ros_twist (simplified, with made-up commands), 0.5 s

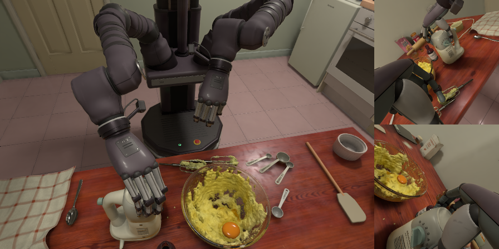R 870 -279 137, 30 -4 -95, 80 55 23, 75, tips 13 -4 140, 21 81 140, 5 92 141, -14 88 136, -27 87 121. L 671 -96 152, -1 -14 -99, -91 41 -5, 63, tips 21 43 127, 20 -44 137, 4 -28 87, -12 -47 134, -21 -30 56. Camera 1116 -250 586, -69 18 -70, 22 97 3

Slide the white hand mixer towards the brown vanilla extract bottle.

right_twist: {linear: {x: 0.000, y: 0.000, z: 0.000}, angular: {x: 0.00, y: 0.00, z: 0.00}}
right_gripper: {position: 0.058}
right_thumb: {thumb_x: -0.002, thumb_y: -0.051, thumb_z: 0.005}
right_index: {index_x: 0.001, index_y: 0.022, index_z: 0.005}
right_middle: {middle_x: 0.000, middle_y: 0.012, middle_z: 0.001}
right_ring: {ring_x: -0.004, ring_y: 0.010, ring_z: 0.002}
right_little: {little_x: 0.000, little_y: -0.002, little_z: 0.000}
left_twist: {linear: {x: 0.000, y: 0.001, z: 0.000}, angular: {x: 0.00, y: 0.00, z: 0.00}}
left_gripper: {position: 0.063}
left_thumb: {thumb_x: 0.000, thumb_y: 0.000, thumb_z: 0.000}
left_index: {index_x: 0.000, index_y: 0.000, index_z: 0.000}
left_middle: {middle_x: 0.000, middle_y: 0.000, middle_z: 0.000}
left_ring: {ring_x: 0.000, ring_y: 0.000, ring_z: 0.000}
left_little: {little_x: 0.000, little_y: 0.000, little_z: 0.000}
